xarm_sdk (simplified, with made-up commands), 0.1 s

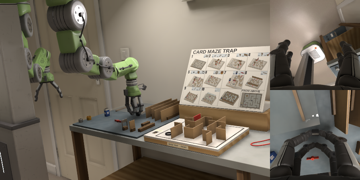R 545 -42 41, 0 0 -100, -20 -98 0, 14, tips 19 -14 147, 18 16 147, -18 6 143, -18 -6 143. L 341 468 137, 0 0 -100, 83 -55 0, 126, tips 18 74 147, 18 -74 147, -18 -74 147, -18 74 147. Base. Camera -624 -1189 462, 71 68 -18, 68 -73 -10
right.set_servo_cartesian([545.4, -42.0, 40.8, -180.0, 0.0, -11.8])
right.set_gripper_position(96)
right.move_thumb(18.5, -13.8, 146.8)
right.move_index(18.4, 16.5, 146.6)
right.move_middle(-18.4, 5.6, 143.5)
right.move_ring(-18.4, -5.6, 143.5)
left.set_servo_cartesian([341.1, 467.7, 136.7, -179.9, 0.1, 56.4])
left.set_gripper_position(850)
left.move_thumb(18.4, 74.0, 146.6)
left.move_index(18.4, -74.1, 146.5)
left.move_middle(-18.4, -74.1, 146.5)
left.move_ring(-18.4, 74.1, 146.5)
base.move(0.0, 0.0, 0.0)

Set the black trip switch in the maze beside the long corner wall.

right.set_servo_cartesian([544.9, -43.3, 73.0, -180.0, 0.0, -12.3])
right.set_gripper_position(2)
right.move_thumb(18.5, 1.0, 140.7)
right.move_index(18.4, -4.7, 137.8)
right.move_middle(-18.4, -6.2, 137.2)
right.move_ring(-18.4, 6.2, 137.2)
left.set_servo_cartesian([341.0, 467.7, 136.7, -179.9, 0.0, 56.4])
